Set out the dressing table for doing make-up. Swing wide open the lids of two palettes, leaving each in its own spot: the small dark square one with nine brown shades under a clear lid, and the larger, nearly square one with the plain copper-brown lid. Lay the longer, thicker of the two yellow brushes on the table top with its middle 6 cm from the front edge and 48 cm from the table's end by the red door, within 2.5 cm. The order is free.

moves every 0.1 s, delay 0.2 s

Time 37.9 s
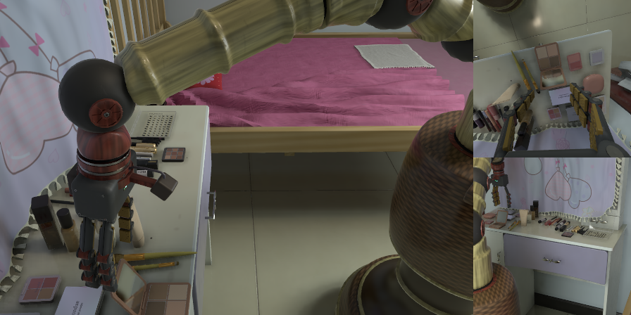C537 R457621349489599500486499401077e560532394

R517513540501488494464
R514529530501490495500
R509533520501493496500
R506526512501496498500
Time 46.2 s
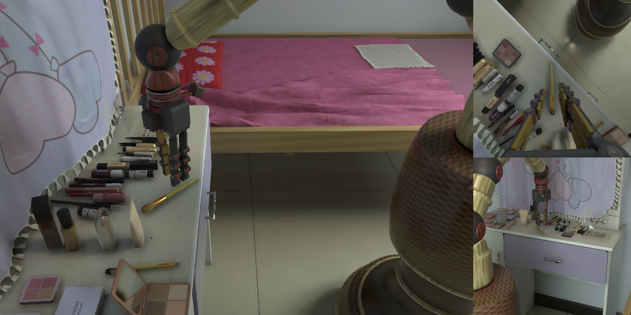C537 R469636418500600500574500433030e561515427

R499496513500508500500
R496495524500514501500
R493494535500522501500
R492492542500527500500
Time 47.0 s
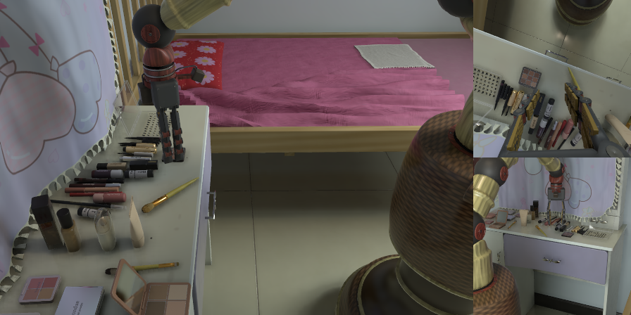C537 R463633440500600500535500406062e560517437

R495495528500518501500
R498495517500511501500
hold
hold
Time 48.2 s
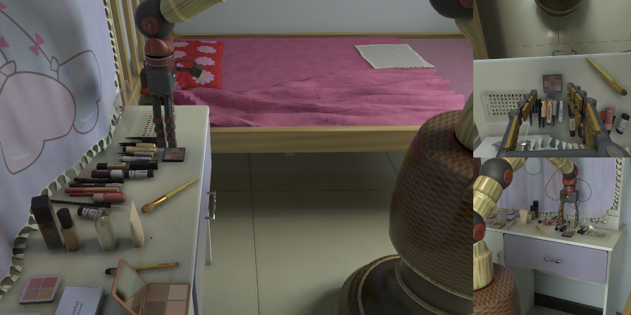C537 R462636455500600500500500400066e557521446

R503511500
R502506500
hold
R502499500
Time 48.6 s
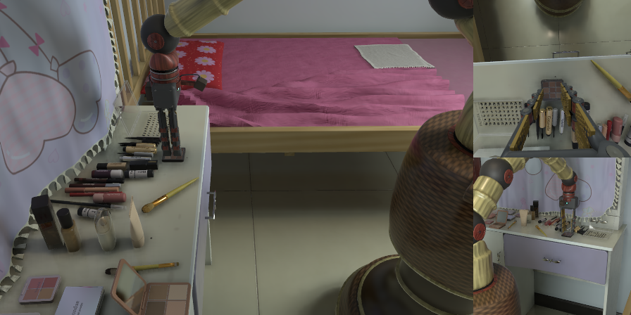C537 R463643455500600500500500400040e556523446

hold
hold
R501499500
hold
R502500500
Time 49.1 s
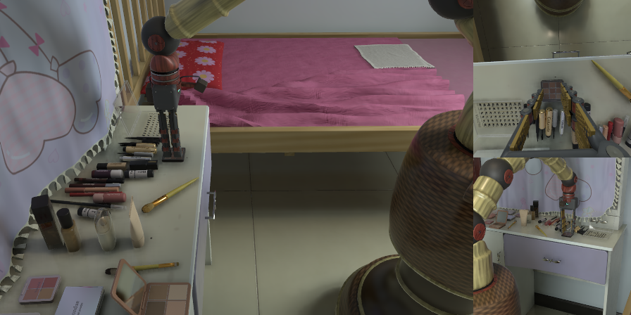C537 R463644455500600500500500400040e556523446

R502500500
R501500500
R501500500
R501501500
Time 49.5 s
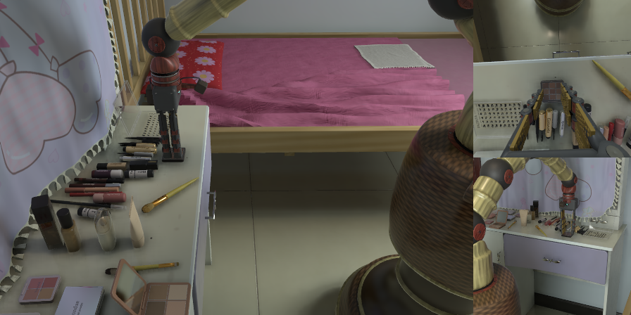C537 R463644455500600500500500400040e556523446

hold
R502498500
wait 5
R501497499501501500530
hold
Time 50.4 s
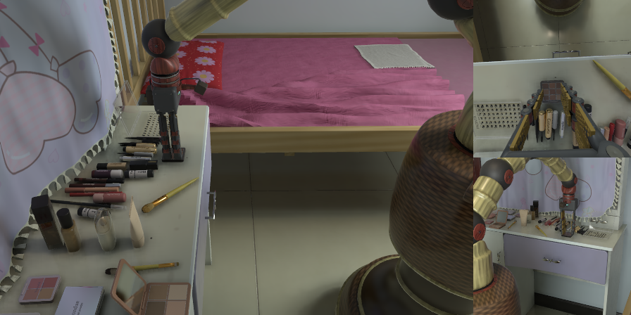C537 R463645455500600500500500400040e556524446

hold
hold
hold
R502499500
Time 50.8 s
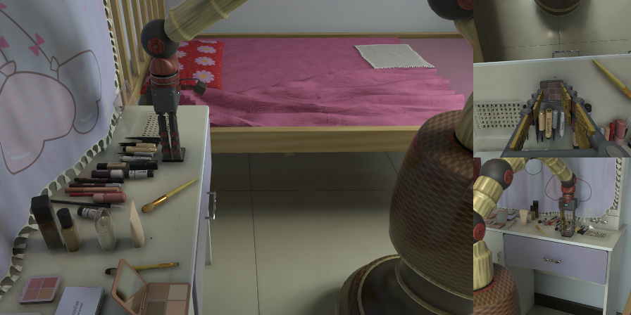C537 R463645454500600501499501400042e556524445

R502501500
R501501500
R501500500
hold
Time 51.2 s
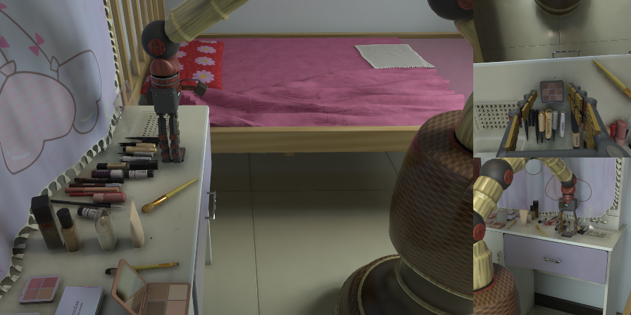C537 R463646454500600501500501400070e556524445

hold
hold
R501498500500500500480
hold
hold
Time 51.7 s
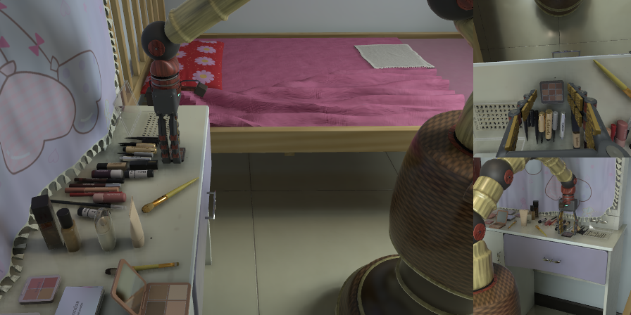C537 R463646454500600501500501400070e555524445

hold
hold
hold
hold
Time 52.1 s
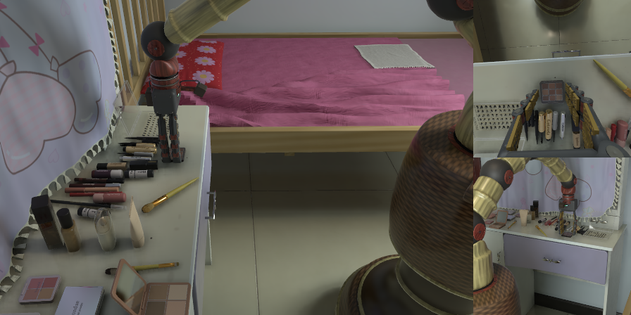C537 R463646454500600501500501400057e555525445

hold
R502497500
R502495500
R502494500500501502500
R502493500500504504500
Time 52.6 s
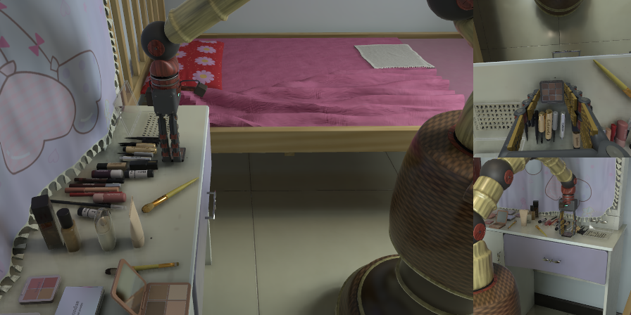C537 R463646454500600501500501400055e555524445

R503493500500506506500
R503494500500506506500
R503495500500504509500
R502496499501502513500
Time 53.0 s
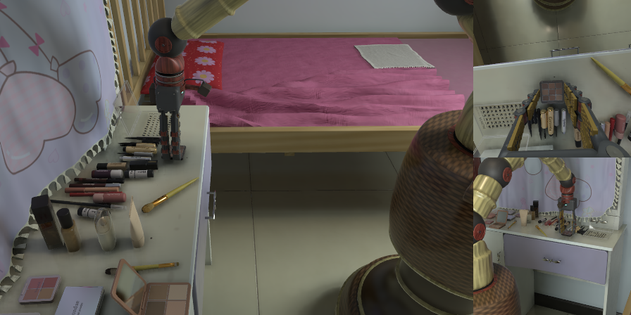C537 R464644454494600501493500400055e558520445

R503495499502500516500
R503494499502500518500
R503494500502500518500
R503495500502500518500
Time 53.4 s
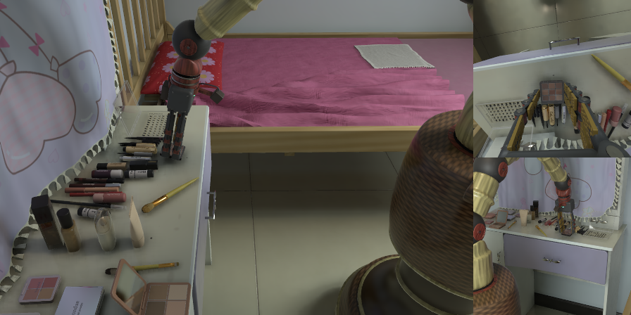C537 R464643454474597503490500400055e565512445

R503497500502500515500
R503497499501500511500
R501497499501499509500
R501496500501499508500
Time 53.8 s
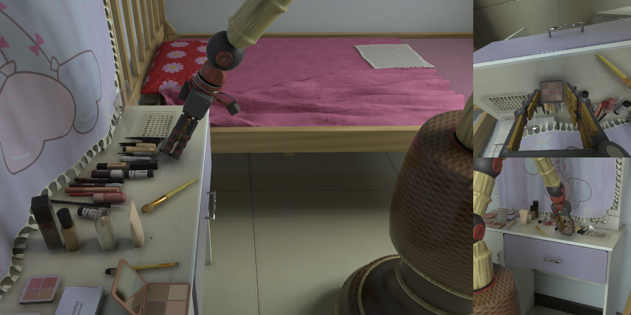C537 R465642454452587505490501401055e572506444

R502497500501500508500
R503497500501501508500
R503498500501501508500
R502497500502501508500
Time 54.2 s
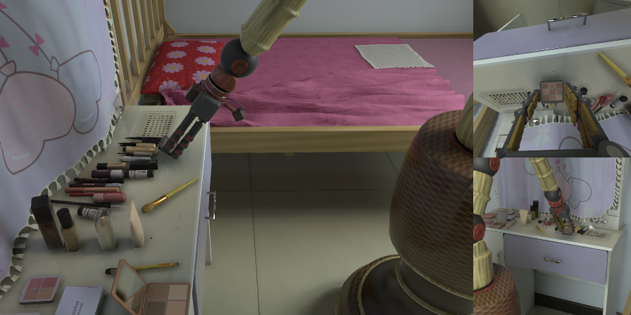C537 R465641454441581505491500400055e575505444

R502499500502500508500
R502499500501499508500
R503498500500500507500
R503498499500500507500
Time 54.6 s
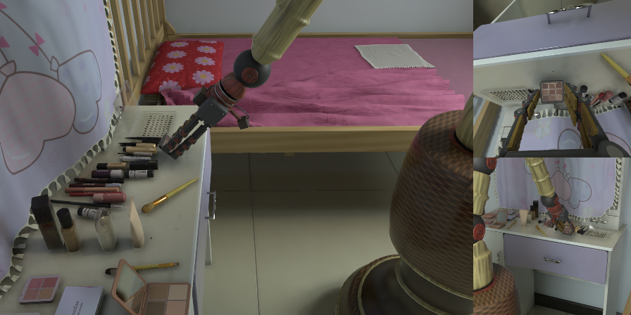C537 R466641454432573507490501401055e577507443

R502499495500499507500
R502499496500499507500
R503498501501500508500
R503499503502501512500
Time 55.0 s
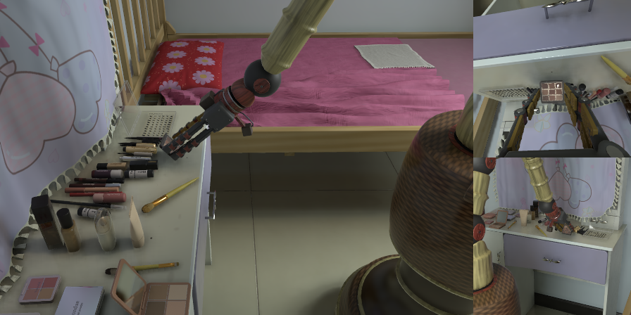C537 R466641453425566507491500400055e577508443

R503500502502500516500
R503500500502500518500
R503500499502500519500
R503501499502500519500
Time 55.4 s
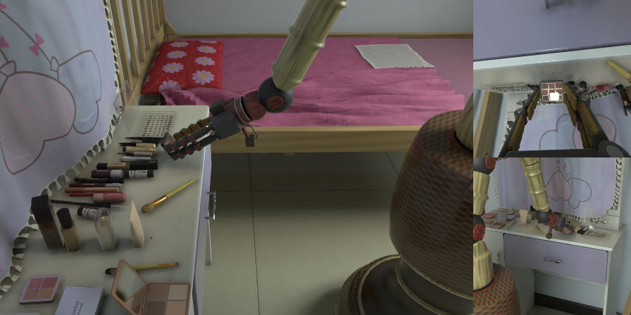C537 R467642454414550508490500400055e576512444

R503501499502500518500
R503502499502500518500
R502501500502500516500
R502501500501499509500
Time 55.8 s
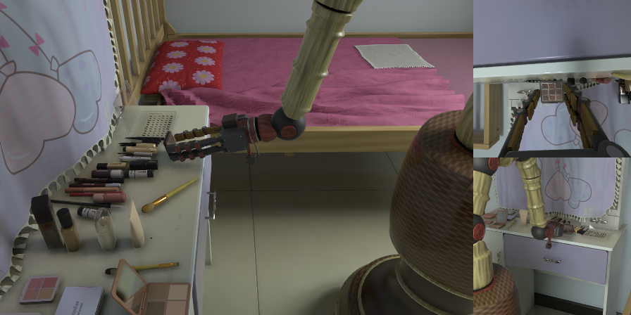C537 R468643454404525510490500401055e570524444

Re527521497
hold
Re529514495
hold
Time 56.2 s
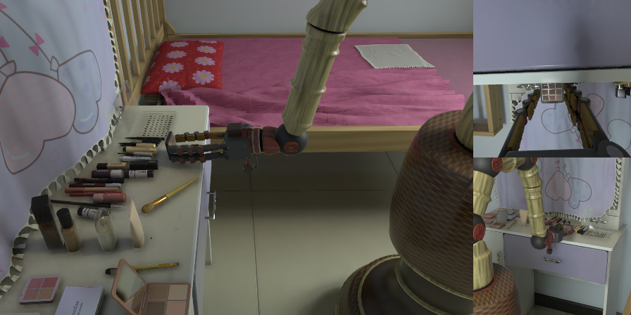C537 R468644454401514509491500400055e566533445

Re529515495
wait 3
R501499500
hold
R501500500
hold
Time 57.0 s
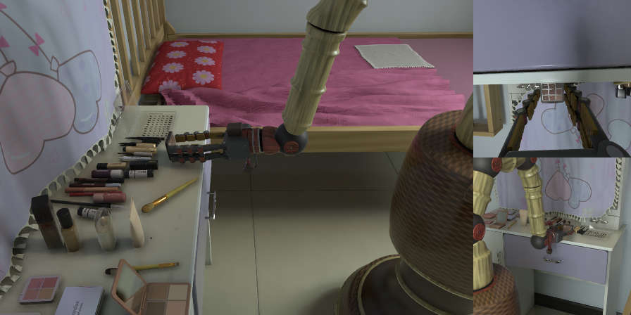C537 R468644454401514509491500400055e566533445

R502499500
R501499500
R501500500
hold
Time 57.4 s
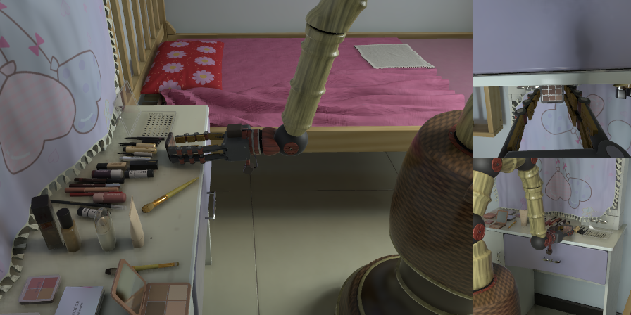C537 R468644454401514509491500400055e566534445

R502499500
R502500500
hold
R501498500
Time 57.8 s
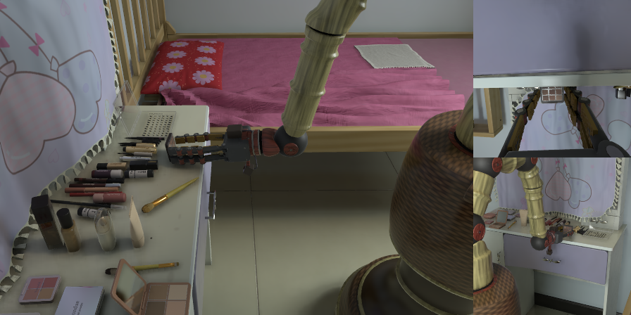C537 R468645454401514509491500400055e566534445

hold
hold
hold
hold
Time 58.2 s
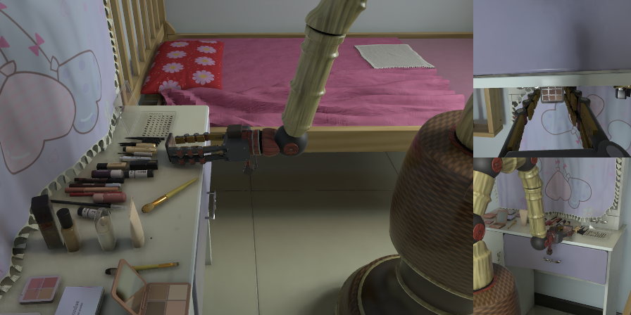C537 R468645454401514509491500400055e566534445

hold
R502499500
R503500500
R504500500
R505500499
R506501499
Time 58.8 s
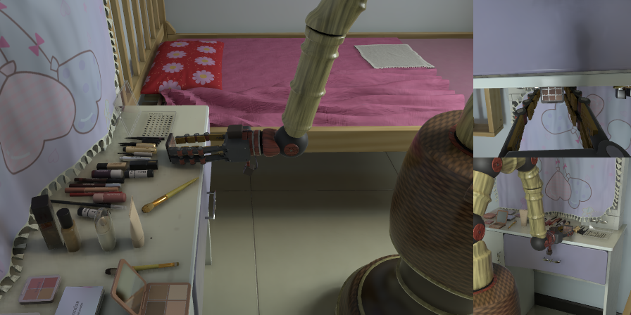C537 R468645454401513509491500400055e566534445

R507501499
R507501499
R506501500
R505501500
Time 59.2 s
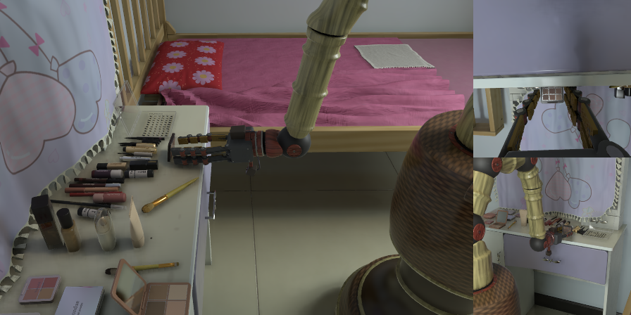C537 R470645454401513509491500400055e566535445

hold
hold
R504499500500501498500
R506497499500501496500
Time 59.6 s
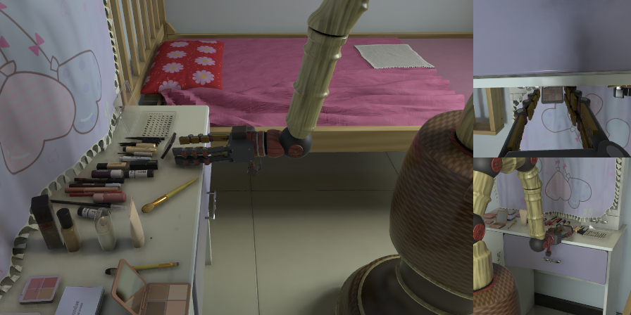C537 R471645454401513509491500400055e566534445

R508496499499500493500
R509496499499499490500
R509496499499500489500
R508496499499500489500
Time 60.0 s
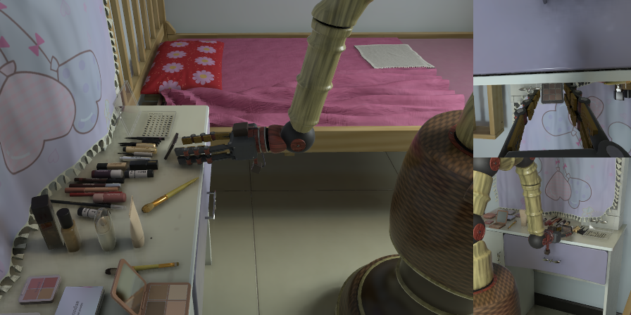C537 R473645453403521510490500400055e568530444

R506497499499500491500
R505497500499500493500
hold
hold
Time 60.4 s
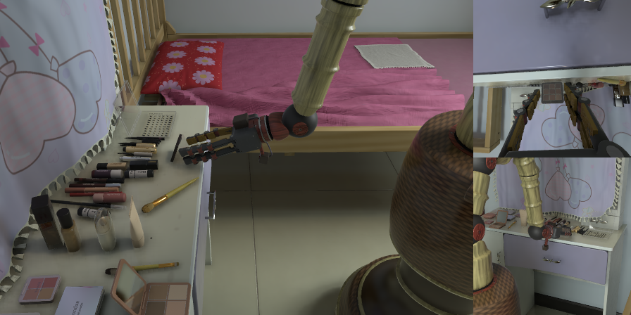C537 R476644453407535509490500400055e573521444

hold
R501498500
hold
R502498500500500500510
hold
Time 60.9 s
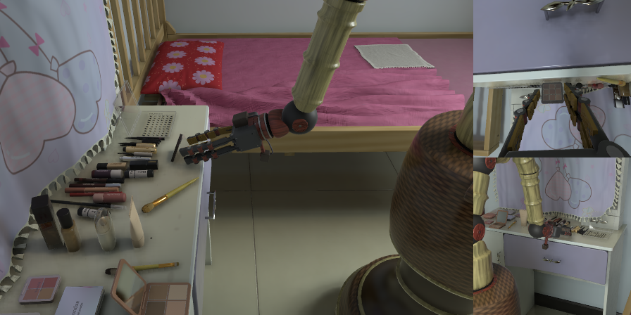C537 R476644453408537509490500400055e574519444

R501498500
hold
hold
hold
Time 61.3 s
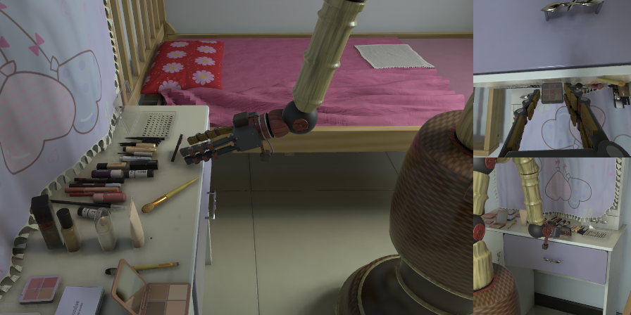C537 R476644453408537509490500400057e574519444

R501499500500500504500
R500500500501500510500
R500502500502500514500
R499502500502500516500
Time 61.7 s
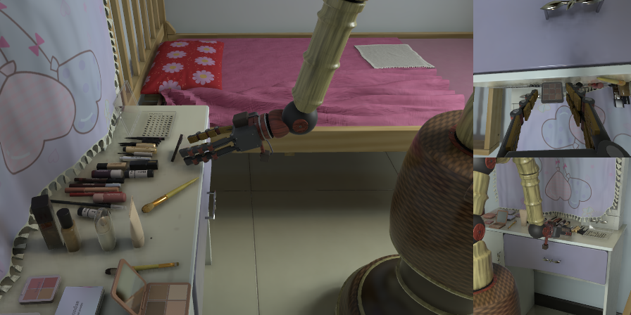C537 R476644453407535509490500400065e574520444

R500501500501500513500
R501499500501500507500
hold
R502498500500500501500
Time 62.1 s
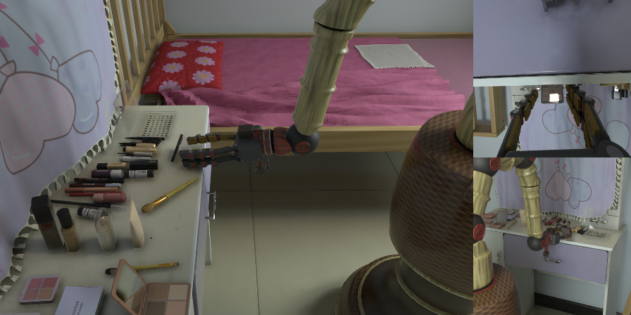C537 R475646453402516510490500400065e568532444

hold
hold
hold
R501498500500500500483
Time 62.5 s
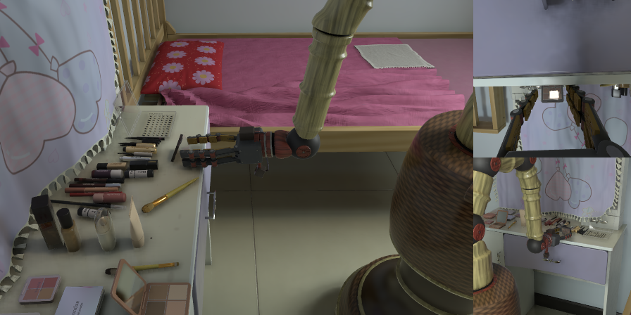C537 R475646453401514510490500400065e567534444

hold
hold
hold
hold
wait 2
